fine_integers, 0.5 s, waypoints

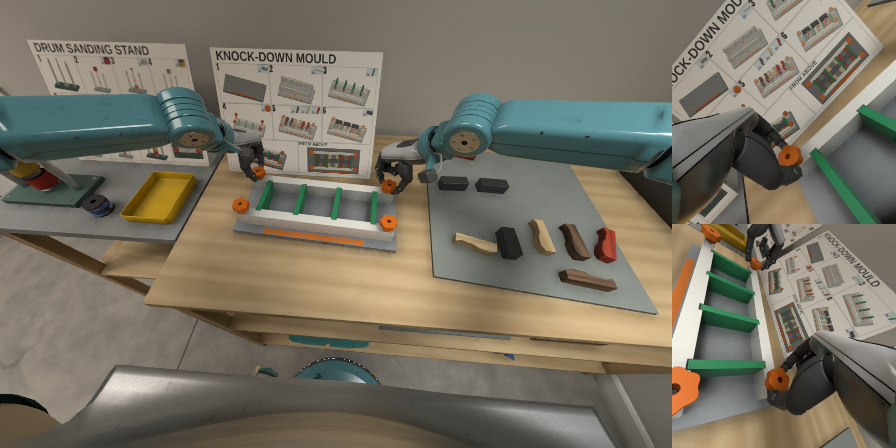R 560 -97 897, 0 -1 -100, 71 70 -1, 16, tips 13 25 124, 16 68 125, 7 44 65. L 583 236 898, 0 0 -100, -99 12 0, 16, tips 16 -25 124, 14 -68 125, 7 -43 64. Base. Camera 164 5 1290, 57 4 -82, 7 -100 0
55951,-9705,89717,12142,28929,-197,1605,1329,2496,12363,1644,6834,12502,671,4368,6493,58300,23559,89771,20823,-23493,-29,1599,1558,-2493,12401,1449,-6840,12511,655,-4344,6434,0,0,0

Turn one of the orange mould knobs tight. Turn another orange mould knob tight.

55933,-9620,89812,21036,23276,-37,210,1821,4702,11723,1805,4570,11748,671,4469,6292,58359,23484,89786,11151,-29333,16,197,1741,-4174,12007,1753,-5140,12011,654,-4438,6325,-16,-9,-1
